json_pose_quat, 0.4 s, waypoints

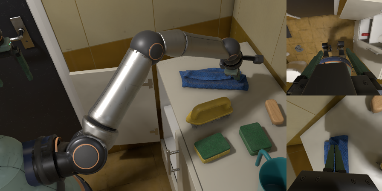R 326 -768 889, 29 -37 -88, -76 47 -45, 2. L 346 -37 1084, 0 0 -100, 0 -100 0, 80. Camera -378 -351 1686, 67 -6 -74, -21 -97 -11
{"right": {"position": [0.326, -0.768, 0.889], "rotation": [0.044, -0.459, 0.855, -0.238], "gripper": 0.002}, "left": {"position": [0.346, -0.037, 1.084], "rotation": [0.001, 1.000, 0.001, 0.000], "gripper": 0.080}}

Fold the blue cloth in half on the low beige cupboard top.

{"right": {"position": [0.359, -0.780, 0.905], "rotation": [0.029, -0.453, 0.865, -0.212], "gripper": 0.000}}
